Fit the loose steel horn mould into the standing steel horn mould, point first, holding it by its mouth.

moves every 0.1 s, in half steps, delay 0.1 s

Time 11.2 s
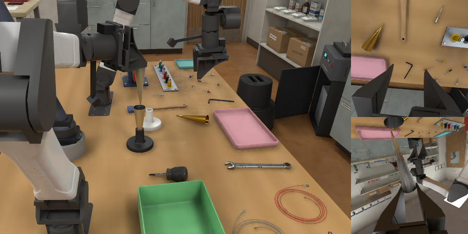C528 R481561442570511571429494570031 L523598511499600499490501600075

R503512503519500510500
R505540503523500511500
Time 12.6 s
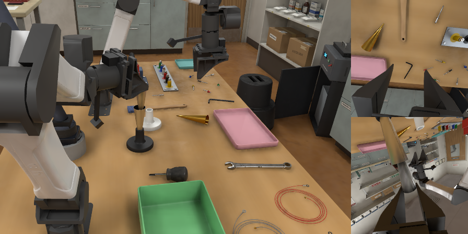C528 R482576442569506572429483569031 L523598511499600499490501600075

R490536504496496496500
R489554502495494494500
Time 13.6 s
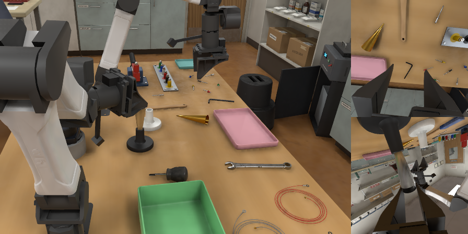C528 R480589441568506573428486568031 L523598511499600499490501600075

hold
R497514497496496498500
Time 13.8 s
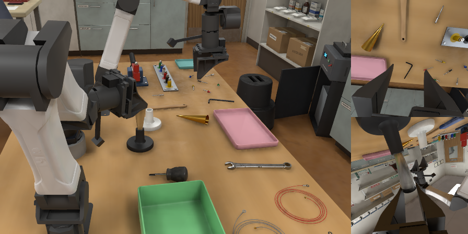C528 R480589441568505573428486568031 L523598511499600499490501600075

R496516496
hold
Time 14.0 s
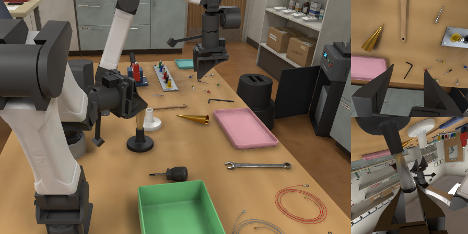C528 R480589442567505574428485567031 L523598511499600499490501600075

hold
R496514496
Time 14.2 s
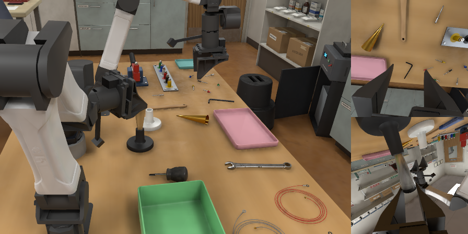C528 R480590441567505574427486567031 L523598511499600499490501600075

hold
R496512496494496500521
hold
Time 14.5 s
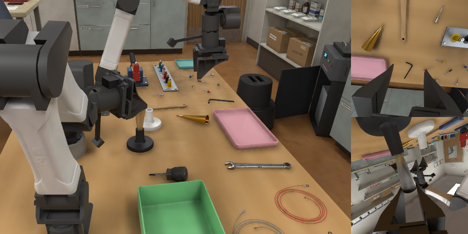C528 R480590441567505574427486567032 L523598511499600499490501600075

hold
hold
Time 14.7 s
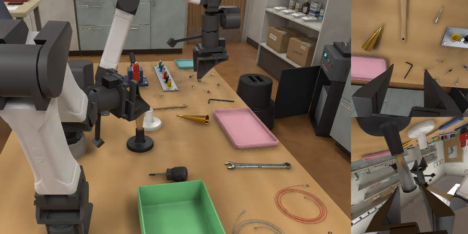C528 R480590442567505574427486567052 L523598511499600499490501600075

R498508494496498498523
R499488496499502501500
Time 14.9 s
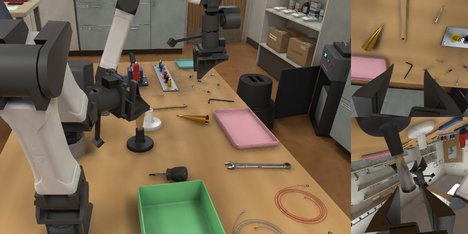C528 R480590442567506574427486567063 L523598511499600499490501600075

R500462497501504501500
R498432494503504503500
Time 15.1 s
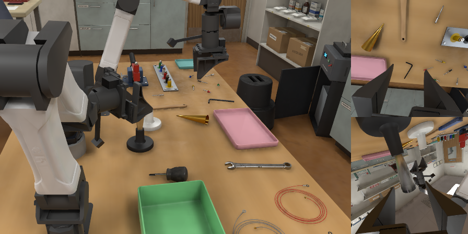C528 R480590442567506574427486567075 L523598511499600499490501600075

R495402494505504503500
R491386492
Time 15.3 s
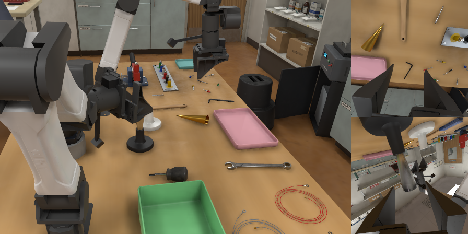C528 R480587441567506574427486567075 L523598511499600499490501600075

R488394487
R490424482
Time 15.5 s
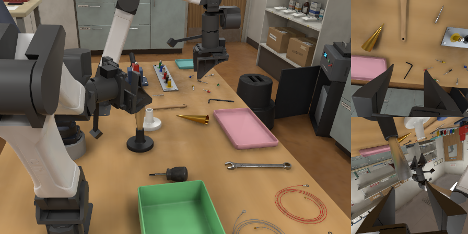C528 R480577441567503574428482566075 L523598511499600499490501600075

R493456480
R495480483
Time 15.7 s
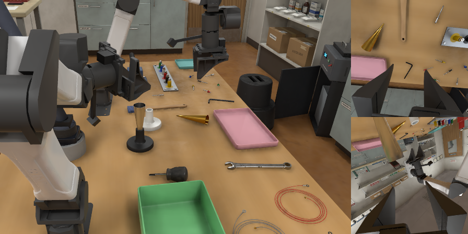C528 R479571441567502574428481566075 L523598511499600499490501600075

hold
hold
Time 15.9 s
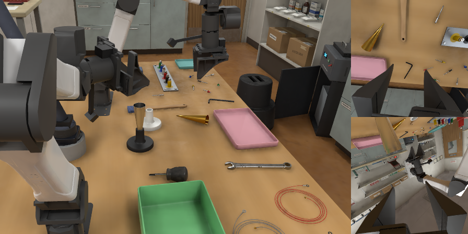C528 R479570440567504574428483567075 L523598511499600499490501600075

hold
R497486497501502501500
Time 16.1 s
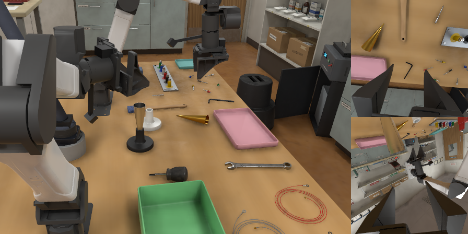C528 R479571439568506573428485568075 L523598511499600499490501600075

hold
hold
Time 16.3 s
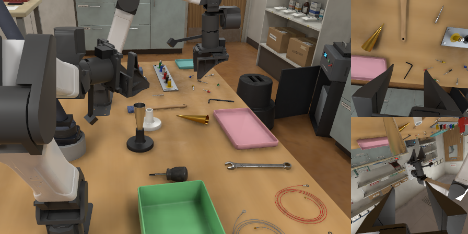C528 R479572439568506573428485568075 L523598511499600499490501600075

R497480500
hold
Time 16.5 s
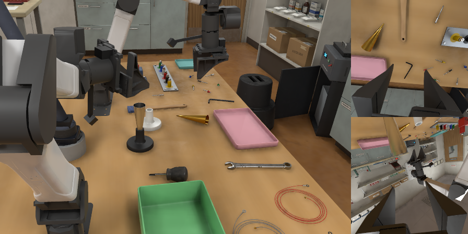C528 R479572439568506573428486568075 L523598511499600499490501600075

hold
hold
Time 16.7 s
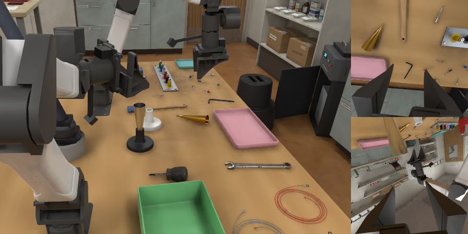C528 R479572439568506573428486568075 L523598511499600499490501600075

hold
hold
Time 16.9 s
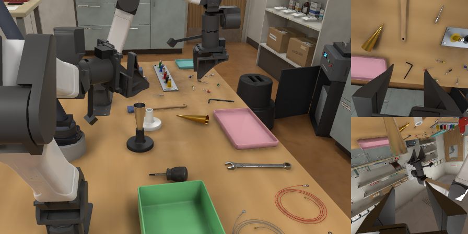C528 R479572439568506573428486568075 L523598511499600499490501600075

hold
hold
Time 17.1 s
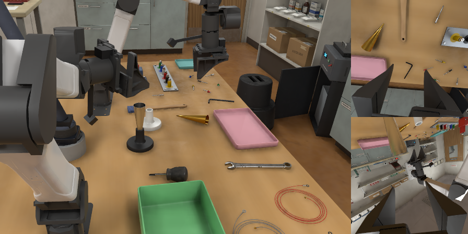C528 R479572439568506573428486568075 L523598511499600499490501600075

done
